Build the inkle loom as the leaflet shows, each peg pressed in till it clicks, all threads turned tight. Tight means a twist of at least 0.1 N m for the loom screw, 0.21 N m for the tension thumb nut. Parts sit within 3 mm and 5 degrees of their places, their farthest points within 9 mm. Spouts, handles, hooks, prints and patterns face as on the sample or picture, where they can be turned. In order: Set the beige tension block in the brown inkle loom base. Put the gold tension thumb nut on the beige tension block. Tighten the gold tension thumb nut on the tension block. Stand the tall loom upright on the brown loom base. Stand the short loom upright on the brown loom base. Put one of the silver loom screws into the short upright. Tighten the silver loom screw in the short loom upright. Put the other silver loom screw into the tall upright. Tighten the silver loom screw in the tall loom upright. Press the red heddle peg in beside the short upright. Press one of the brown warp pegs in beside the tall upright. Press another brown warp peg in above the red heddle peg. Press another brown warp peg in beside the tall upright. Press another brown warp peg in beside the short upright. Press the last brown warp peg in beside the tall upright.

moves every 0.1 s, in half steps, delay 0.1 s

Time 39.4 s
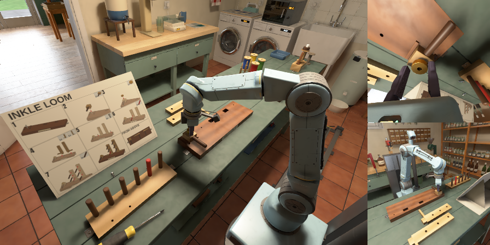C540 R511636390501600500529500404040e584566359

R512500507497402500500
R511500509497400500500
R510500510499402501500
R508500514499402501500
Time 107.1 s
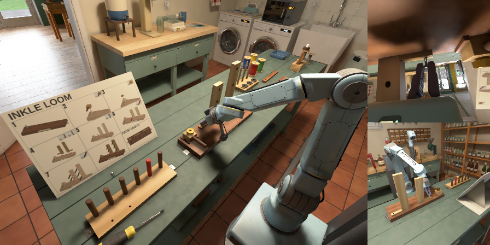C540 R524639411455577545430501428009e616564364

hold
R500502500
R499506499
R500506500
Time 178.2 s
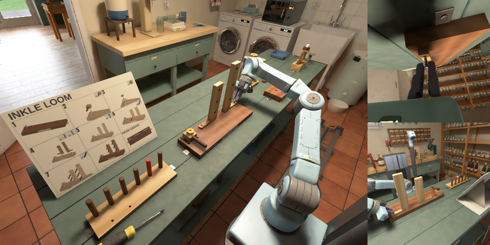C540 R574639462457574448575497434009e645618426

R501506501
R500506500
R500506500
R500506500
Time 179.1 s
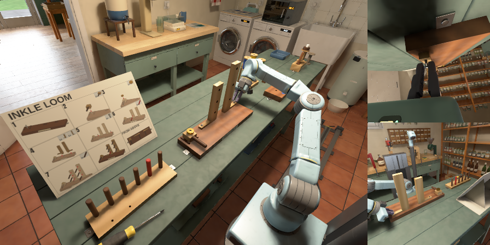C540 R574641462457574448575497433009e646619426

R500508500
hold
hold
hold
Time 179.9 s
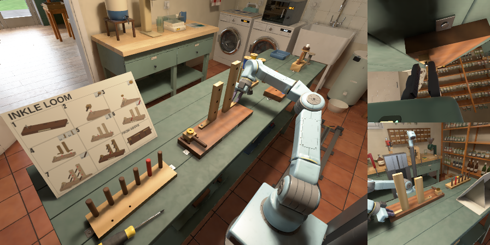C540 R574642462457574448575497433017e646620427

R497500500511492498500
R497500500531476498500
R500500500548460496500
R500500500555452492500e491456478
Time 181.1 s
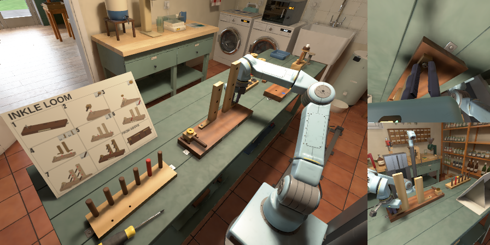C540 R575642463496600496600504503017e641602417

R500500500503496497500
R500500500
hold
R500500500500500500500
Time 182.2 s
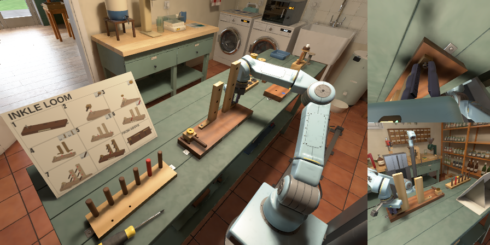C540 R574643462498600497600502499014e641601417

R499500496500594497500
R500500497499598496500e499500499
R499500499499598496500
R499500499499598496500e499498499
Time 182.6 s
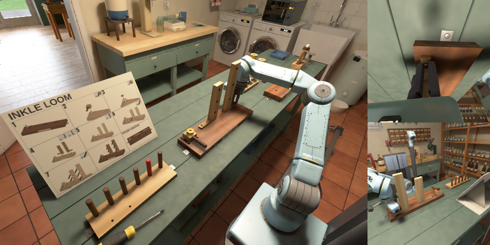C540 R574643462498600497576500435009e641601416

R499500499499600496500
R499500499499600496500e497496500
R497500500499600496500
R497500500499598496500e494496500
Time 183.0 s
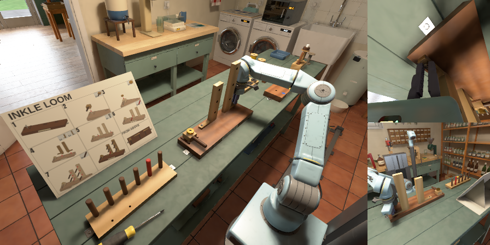C540 R573643461497600497512498401009e640600416

R497500500499598496500
R499500501499600496500e494498500
R499500501499600496500
R499500501497598497500e493498498
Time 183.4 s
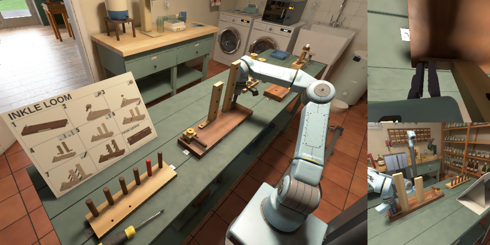C540 R572643461498600498442497418009e639600416

R500500503497600497500
R500500503497596497500e494496500
R500500503499576496500
R501500501499552496500
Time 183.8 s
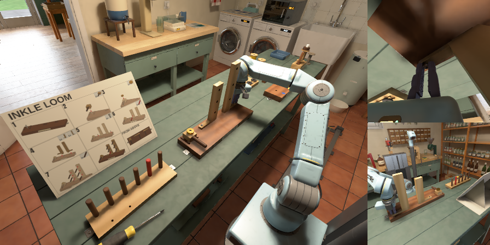C540 R572643462497600498403497476009e638599416

R501500501499526499500
hold
hold
R501500499501458501510e504506504
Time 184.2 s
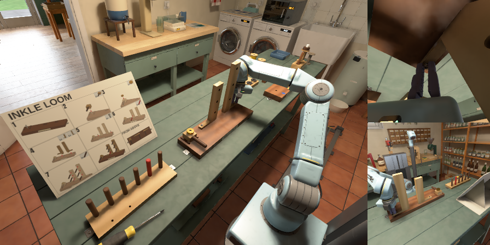C540 R572643462498600497400497493009e638598415

R502500496501416501508
R502500493501400501500e506506503
R502500493500398503500
R503500494501400504500
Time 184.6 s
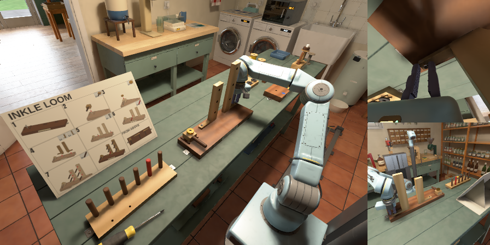C540 R572643461498600497420497440017e639600416

R504500496501400504500e508504500
R506500497501400504500
R506500500501402501500e507504502
R507498499503402503500
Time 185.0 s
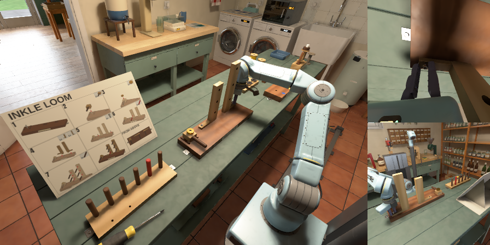C540 R573643461497600497482497402017e640600416

R506500500501400504500e506504500
R504500502500400503500
R503500503501402501500e503504503
R504500504501404504500
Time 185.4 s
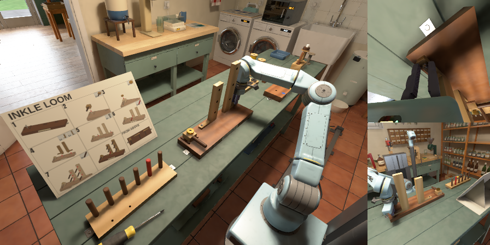C540 R574643461498600497553499415017e641601416

R505500506501406504500
R503500506501404504500e500504503
R500500506501404501500
R500500506501422501500e498506504
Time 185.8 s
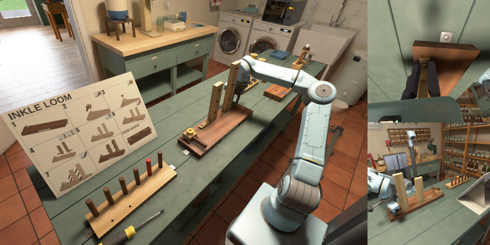C540 R575643462497600497596502471017e641601416

R497498503501448501483
R499502501499500501500
R497500497499558499500
R500500494499590499500e501500499
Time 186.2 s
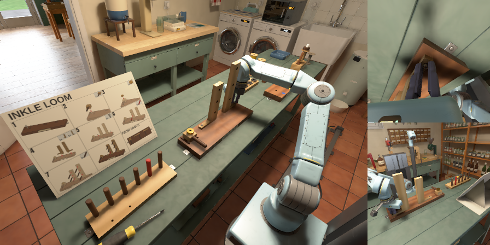C540 R574643462498600497599502489010e641601417

R499500496499598496500
R499500496499600496500e500498500
R497500497499600496500
R497500497499598496500e499500499
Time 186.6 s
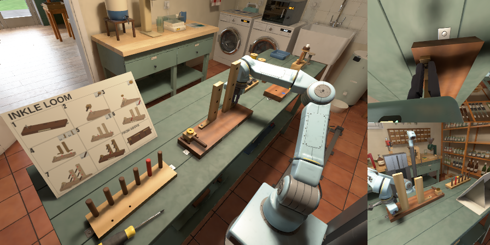C540 R574643462497600497567500425009e641601416

R497500497499598496500
R496500498499600496500
R496500498499598496500e496498501
R496500501499598496500
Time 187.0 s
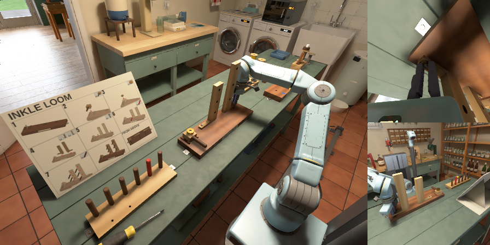C540 R573643461498600498499498400009e640600416

R496500501499600499500
R497500503499600499500e496500501
R497502503499598496500
R498502504499596496500e493498501
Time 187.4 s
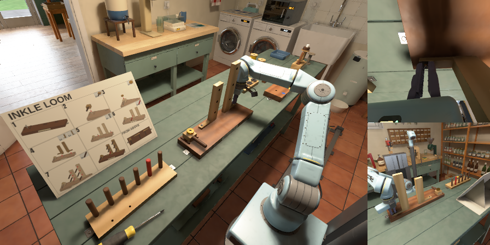C540 R572643461497600498431496427009e639600416

R498502504497596497500
R498502504497584497500e496500501
R500502503500558497510
R501502501500508500507
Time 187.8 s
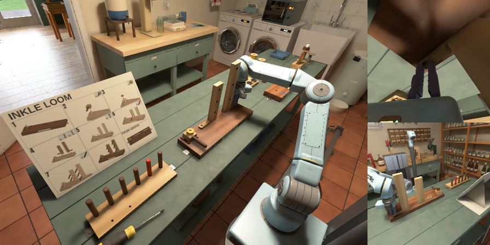C540 R572643462497600497401497484009e638599416

R501500499500446500500e503504503
R502500496501410501500
R503500494500400503500
R503500494500398503500e506504500
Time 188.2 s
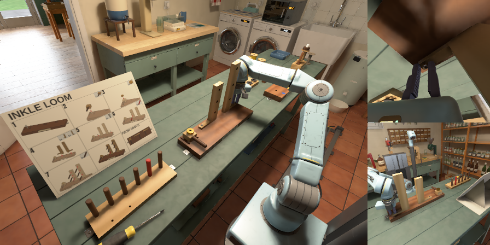C540 R572643462498600497416497446017e639599416

R503500494503400503500
R504500496503402503500e508504500
R506498497501402504500
R506502500500400503500e507504502
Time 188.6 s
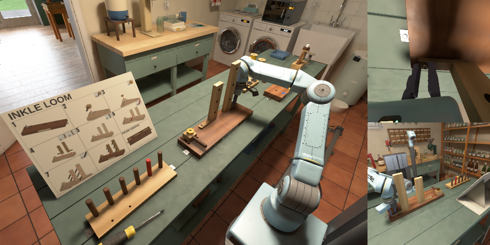C540 R572643461498600498475497403017e640600416

R506500500501402501500
R504500502500402503500e506504500
R507500502501402504500
R507500504501400504500e506506500
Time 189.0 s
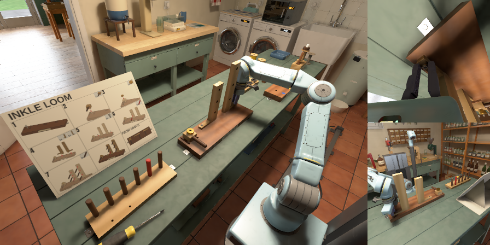C540 R574643461498600497547498412017e641601416

R504498504503400503500e503504503
R500500506501404504500
R501500504500406503500e498502504
R500502506501416501500
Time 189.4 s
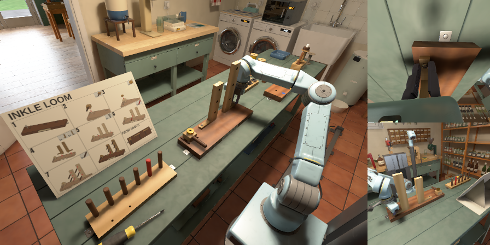C540 R574643462497600497594501466017e641601417

R498500504501440501500
R497500500499482501483
R499500499499540499500e500504503
R499500499500582497500
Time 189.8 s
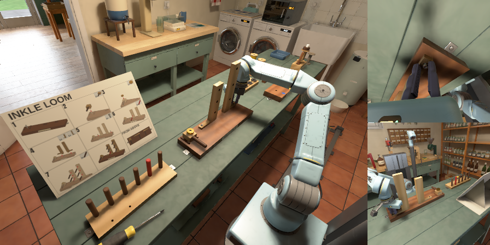C540 R574643462498600497600502494015e641601417

R499500496500598497500
R499500496500598497500e501500499
R499500496497600497500
R497500497497600497500e497500500
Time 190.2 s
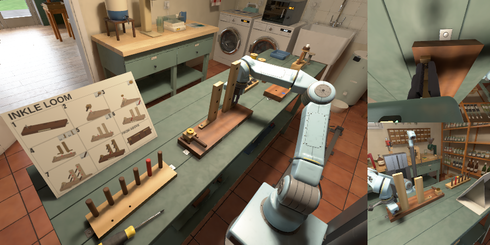C540 R574643462497600498571500430009e641601417

R497500497499598496500
R499500499499598496500e496496498
R497500500499598496500
R497500500499598496500e494498500
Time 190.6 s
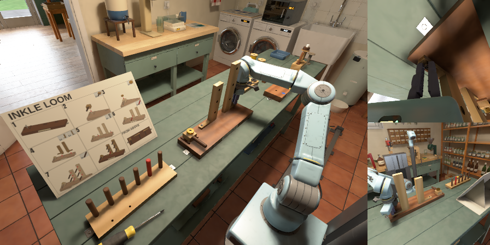C540 R573643461497600497505498400009e640600416

R497500500499600496500
R499500501497600497500e494498500
R497500503497600497500
R498500504499600496500e493498501
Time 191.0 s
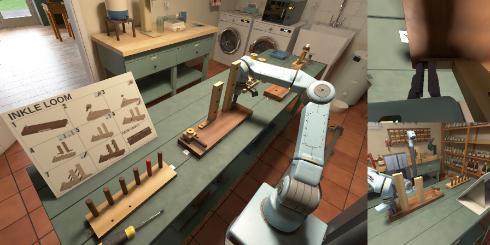C540 R572643461497600498436496423009e639600416

R498500504499598496500
R500500503497590497500e496498501
R500500503497568497500
R501500501499540499500
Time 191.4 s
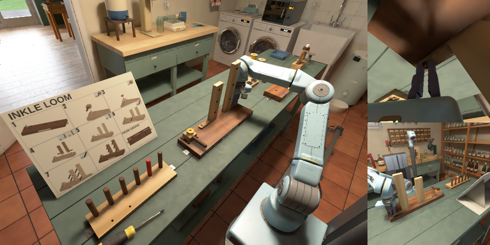C540 R572643462497600497402497481009e638600416

R501500501500518497500
hold
hold
R501500499501458501510e504504502
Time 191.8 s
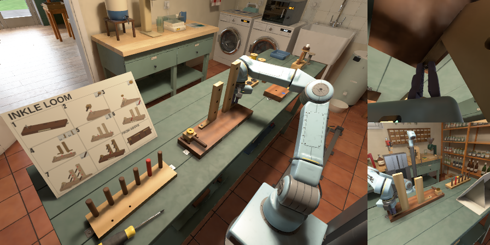C540 R572643462498600497400498493009e638599416

R502500496501416504508
R502500493500402503500e504504502
R502500493501400501500
R502500496503398503500e506502500
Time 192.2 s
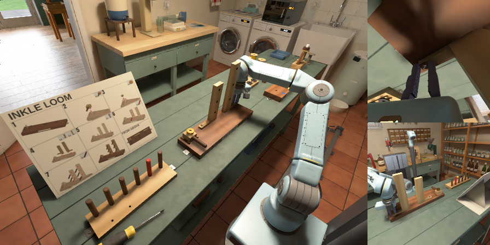C540 R572643461498600497420496441017e639600416

R504500496503400503500
R506500497500400503500e507504502
R506500497500402503500
R506500500501402504500e507506502
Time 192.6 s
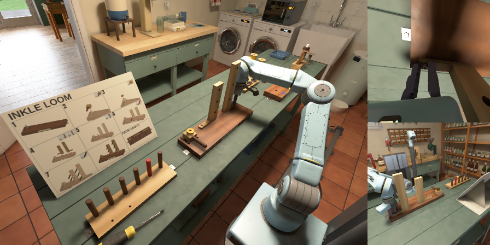C540 R573643461498600497482497402017e640600416

R506498500501402504500
R506500503503402503500e504504502
R506500503503402503500
R504502504500404503500e503504503
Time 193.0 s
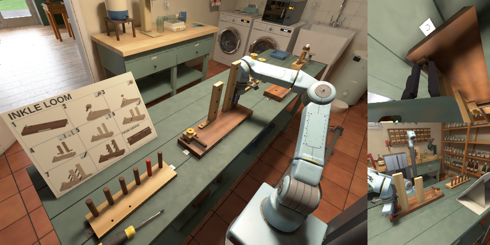C540 R574643461498600498553499415017e641601416

R504500504500404503500
R503500506501404504500e500504503
R501498504501406504500
R498500504501422501500e498504504
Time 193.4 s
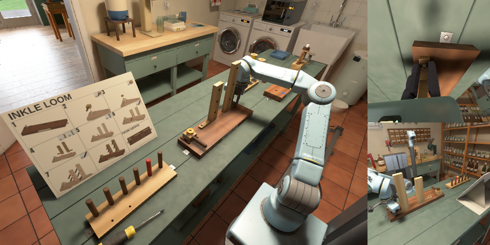C540 R575643462497600497596502471017e641601416

R497500503501446501483
R497502503500500500500
R499500499499558499500
R499500496499590499500e501500499
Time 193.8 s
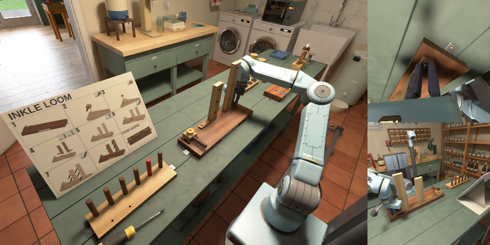C540 R574643462498600497599502490010e641601417

R499500496499598496500
R499500496499600496500e500500500
R497500497499600496500
R497500497499600496500e499498499
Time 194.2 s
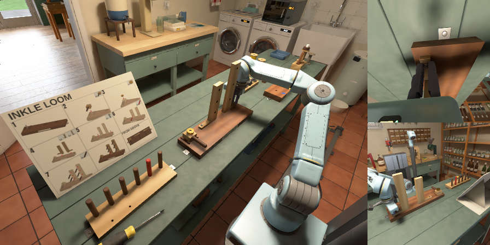C540 R574643462497600497567500426009e641601417

R499500499499598496500
R499500499499598496500e497498500
R497500500499600496500
R497500500499600496500e494498500
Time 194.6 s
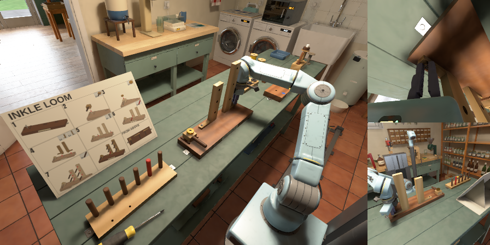C540 R573643461497600497500497400009e640601416

R497500500499600496500
R499500501497598497500e494498500
R499500501497598497500
R500500503499600496500e494498500
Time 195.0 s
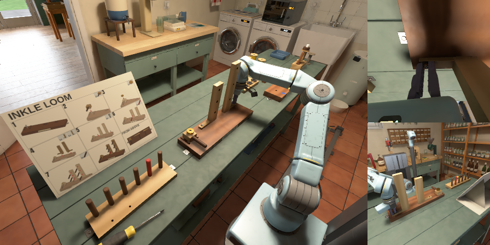C540 R572643462497600497432496427009e639600416

R500500503499598496500
R500500503497582497500
R501500501497558497510e497500503
R501500499499508499508
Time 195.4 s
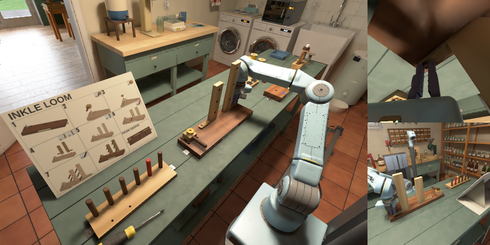C540 R572643462497600497402497483009e638600416

R500500497501448501500
R502500496501410501500e503502500
R503500494501398501500
R503500494500400503500e506502500
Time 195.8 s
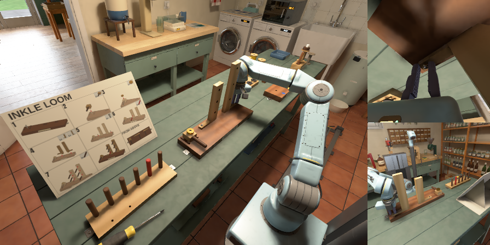C540 R572643462498600497416497446017e639600416

R503500494501402504500
R506500497501402504500e508504500
R506500497501402501500
R506502500501400501500e506504500
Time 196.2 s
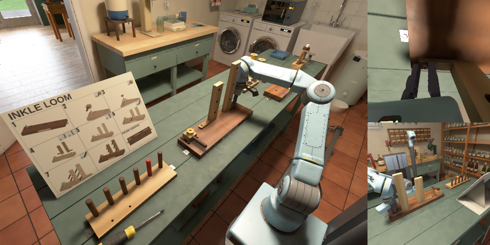C540 R573643461498600497475497403017e640600416

R504500499501400504500
R507500502501400504500e507506502
R504500502501400504500
R504500504500404503500e503504503
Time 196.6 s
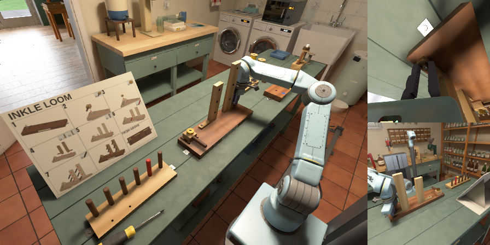C540 R574643461498600497547499412017e641601416

R504500504501406501500
R503500506503404503500e500504503
R501500504501406504500
R500500506500414503500
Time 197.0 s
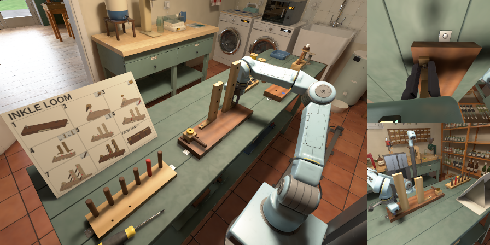C540 R575643462498600498593501464017e642602417

R498500504500436503500e497502506
R497500503500476500483
R499500499499534499500
R499500496500580497500e501500499
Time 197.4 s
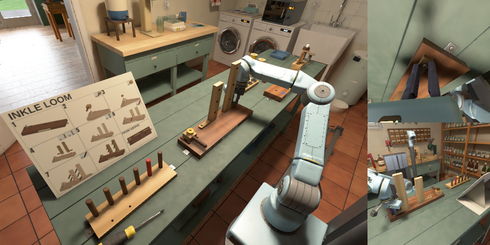C540 R574643463498600497600502496011e641601417

R499500496500600497500
R499500496499602499500e501500499
R499500496497600497500
R497500497499600496500e497498500
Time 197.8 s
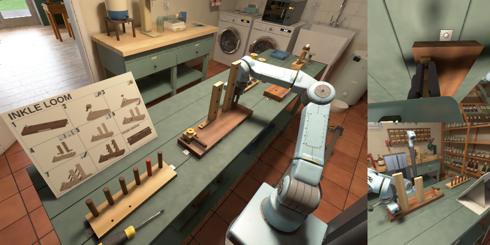C540 R574643462497600497572500431009e641601417

R497500497499598496500
R496500498499600496500e497498500
R496500498499600496500
R497500500499600496500e494498500
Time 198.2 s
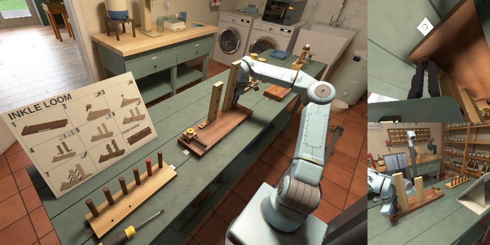C540 R573643461497600498507498400009e641601416

R497500500497600497500
R496500501497598497500e494498500
R497500503497600497500
R497500503497598497500e493498501
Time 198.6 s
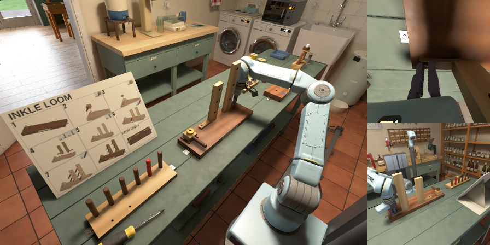C540 R572643461497600498438497422009e640600416

R498500504497600497500
R498500504497592497500e494500503
R500500503497570497500
R501500501499544499500
